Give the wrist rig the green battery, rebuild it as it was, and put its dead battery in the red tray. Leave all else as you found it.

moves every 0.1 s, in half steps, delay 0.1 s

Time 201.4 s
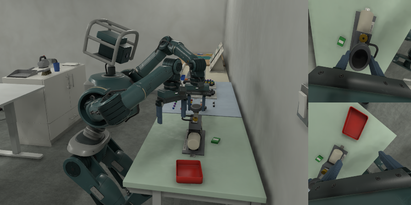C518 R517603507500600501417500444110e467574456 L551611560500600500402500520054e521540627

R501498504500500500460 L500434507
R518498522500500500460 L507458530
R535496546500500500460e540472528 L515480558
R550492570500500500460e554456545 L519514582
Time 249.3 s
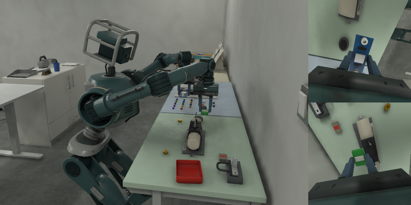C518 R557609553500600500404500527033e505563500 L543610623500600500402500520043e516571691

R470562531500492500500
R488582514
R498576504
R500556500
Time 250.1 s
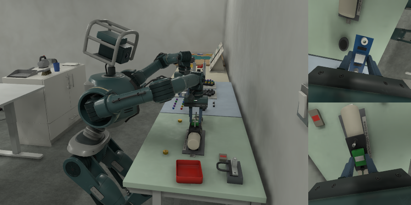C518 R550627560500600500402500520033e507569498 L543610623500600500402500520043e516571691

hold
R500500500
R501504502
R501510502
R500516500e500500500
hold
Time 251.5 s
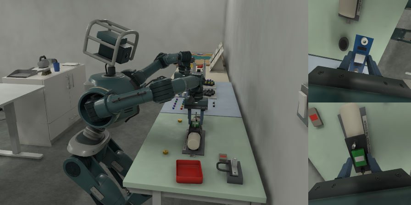C518 R550628560500600500402500521045e507569499 L543610623500600500402500520043e516571691

R500430500 L501498487
R500414500 L503496463
R506420481500500500529 L508496435
R517444448 L512494413
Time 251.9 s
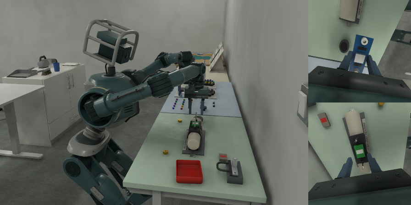C518 R550614560500600500402500520045e506564500 L544610618500600500402500520043e519570689

R528474419 L512492400e543462420
R533502402 L513492397e539464413
R536520396 L511492399e535472411
R538526394 L511492399e531478406
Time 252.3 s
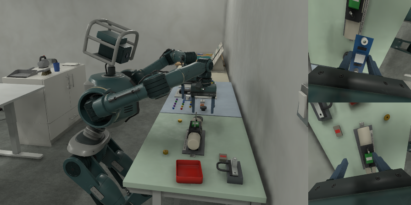C518 R556610542500600500402500520074e502563493 L547608597500600501402500520043e528562672

R538526394 L511492399e526482405
R538524394 L513492397e519484403
R538524394498500501500 L511496399
R538524394 L512502400
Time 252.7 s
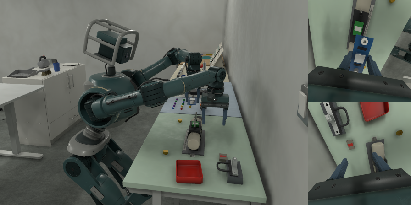C518 R566616517500600500402500520074e499570483 L549607572500600501402499520043e534558645

R537526397 L511520419
R536524396 L506544449
R537530400 L502552479
R534540407 L501542494
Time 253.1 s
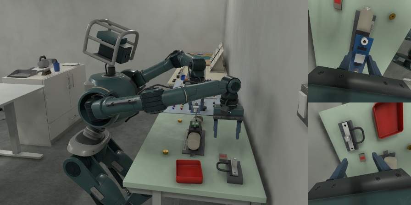C518 R573620497500600500402500520074e500574481 L551613560500600501402500520043e536560634

R525550428 L500524500
R514552461 L501510502
R506540488
R502520499
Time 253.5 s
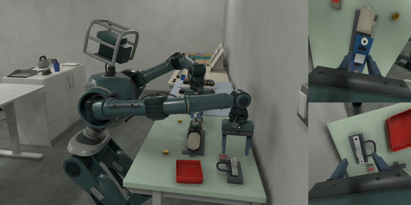C518 R577631485500600500402500520074e502580482 L551617560500600500402500520043e537562634

hold
hold
hold
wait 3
R500524500500500500494 L500502500
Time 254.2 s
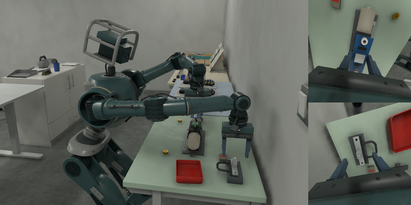C518 R577632485500600500402500520074e502582482 L551617560500600500402500520043e537562634

R503550500 L500506500
R502570499 L500516500
R500572500 L500524500
R500560500 L498528501
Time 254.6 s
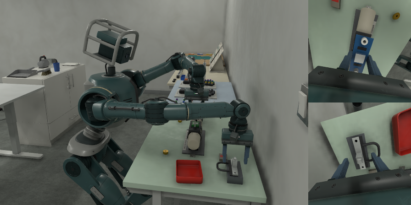C518 R577641485500600500402500520068e502586481 L551619560500600500402500520043e537563634

R500540500 L498528501
R500520500 L500518500
hold
hold
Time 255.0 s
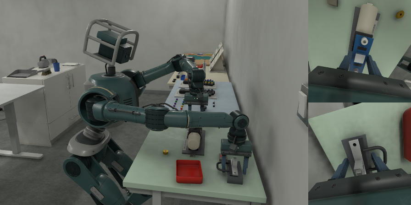C518 R577650485500600500402500520068e502590480 L551624560500600500402500520043e539565634

R500498500500500500483
hold
hold
hold
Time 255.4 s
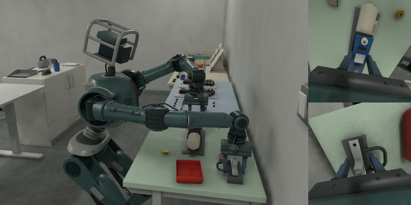C518 R577650485500600500402500520056e502590480 L551624560500600500402500520043e539565634

R500496500
R500478500500500500495
R500454500
R500430500e500460507
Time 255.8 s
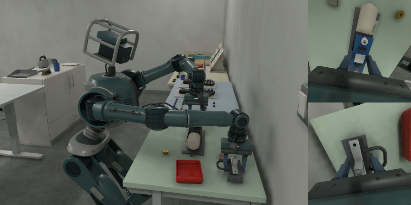C518 R577647485500600500402500520055e502589480 L551624560500600500402500520043e538565634

R501412502
R498404501
R498406501
R500408500
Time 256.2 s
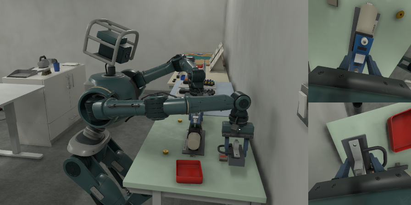C518 R577627485500600500402500520055e502579483 L551624560500600500402500520043e539565634

R500412500
R498430501
R498452501
R500476500
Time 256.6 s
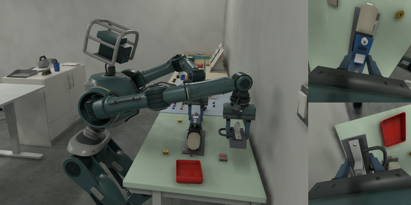C518 R577612485500600500402500520055e503573487 L551624560500600500402500520043e539565634

hold
hold
hold
L500510500
L500520500
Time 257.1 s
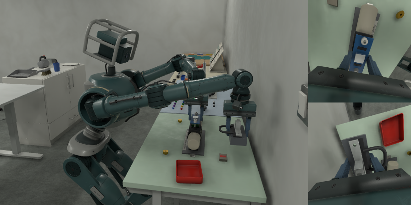C518 R577611485500600500402500520055e504572489 L551624560500600500402500520043e539565634

L500524500
L500522500
L500514500
L500504500500500500510
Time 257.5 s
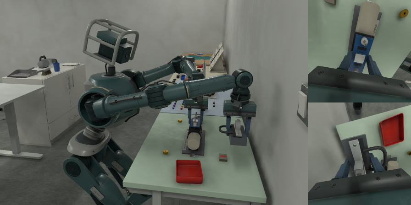C518 R577611485500600500402500520055e504572489 L551629560500600500402500520043e539567634

hold
hold
hold
L500496500
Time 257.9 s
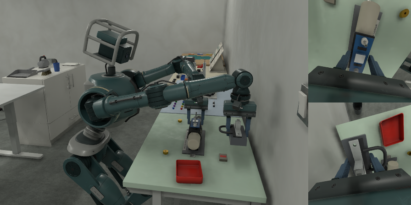C518 R577611485500600500402500520055e504572489 L551629560500600500402500520053e539568634

L500474500e493482500
L500448500
L498428501
R499498506 L498418504500498500487
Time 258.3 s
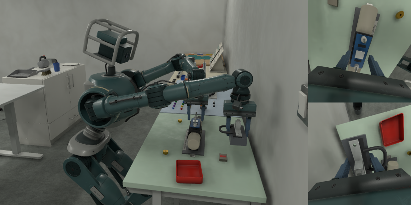C518 R577611485500600500402500520055e504572489 L551622560500600500402500520053e538564634

R490496527 L496424522500490500500
R480492554 L493444545500482500500
R472490581 L489476567500472500500
R466490600 L487506581500466500500
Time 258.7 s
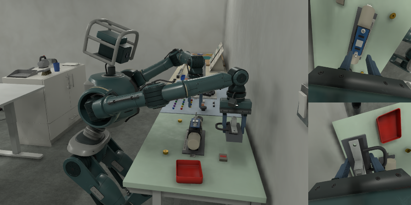C518 R574610495500600500402500520055e501570485 L549608569500600500400500508040e535558642

R464488607 L484524585500464500500e484500585
R461488607 L484528585500464500500e482502584
R461488607 L486528584501464502500e479508581
R462490608 L486532584501464502500
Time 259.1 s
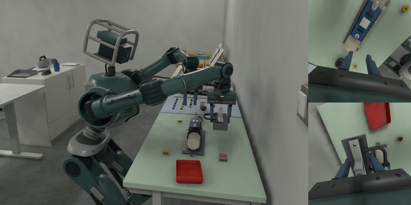C518 R566608515500600499402500520055e499567485 L546612585500600500401500484040e532558656

R462490608e505478528 L487536581500464500500
R462488608 L487536581500464500500
R462488606 L485536579500464500500
R462490606502500499500 L487538581500464500500
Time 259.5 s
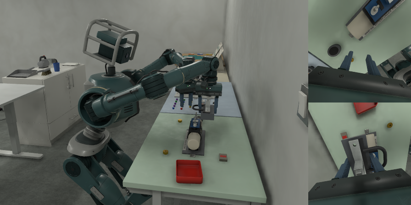C518 R558605538500600499402500520055e501563490 L543620602500600500409500458040e527562673

R463504603 L487538581501464502500
R466522593 L485540579501464502500
R480550558 L486548574500466500500
R493570525 L489558564500472500500e458542555
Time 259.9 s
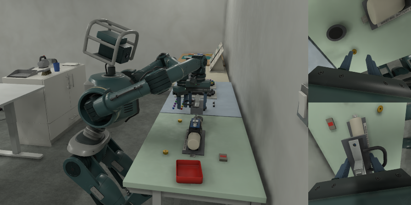C518 R550608559500600500402501520055e504561499 L540629619500600499424499435040e519570689

R500564503 L494558539503482500500e478530531
R500542497 L497548517e495518511
R502520499 L498528504500498500500e500508503
hold
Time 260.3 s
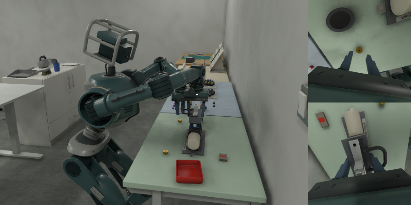C518 R550620560500600500402500521055e506566499 L539640627500600500431500427040e513578696

L500500500
hold
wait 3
R499500498 L500516500500500500494
R499504498 L501534502
